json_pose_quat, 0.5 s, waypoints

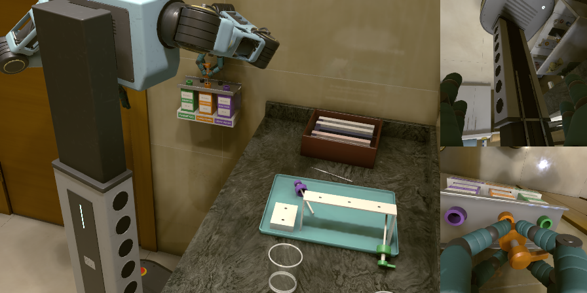R 487 60 988, -2 25 -97, -49 84 23, 4, tips 19 -10 129, 19 10 129, -19 9 129, -19 -11 129. L 156 229 924, -41 -39 -83, 54 -83 13, 112, tips 19 66 131, 19 -66 131, -19 -66 131, -19 66 131. Base. Camera -816 -959 1644, 69 51 -51, 60 -80 1
{"right": {"position": [0.487, 0.060, 0.988], "rotation": [0.022, -0.254, 0.959, 0.127], "gripper": 0.004, "thumb": [0.019, -0.010, 0.129], "index": [0.019, 0.010, 0.129], "middle": [-0.019, 0.009, 0.129], "ring": [-0.019, -0.011, 0.129]}, "left": {"position": [0.156, 0.229, 0.924], "rotation": [0.140, 0.921, 0.254, -0.261], "gripper": 0.112, "thumb": [0.019, 0.066, 0.131], "index": [0.019, -0.066, 0.131], "middle": [-0.019, -0.066, 0.131], "ring": [-0.019, 0.066, 0.131]}, "base": [0.000, 0.000, 0.000]}

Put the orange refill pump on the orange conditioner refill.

{"right": {"position": [0.487, 0.060, 0.965], "rotation": [0.023, -0.254, 0.959, 0.127], "gripper": 0.000, "thumb": [0.018, -0.003, 0.126], "index": [0.021, -0.006, 0.121], "middle": [-0.017, -0.001, 0.125], "ring": [-0.017, 0.005, 0.121]}}
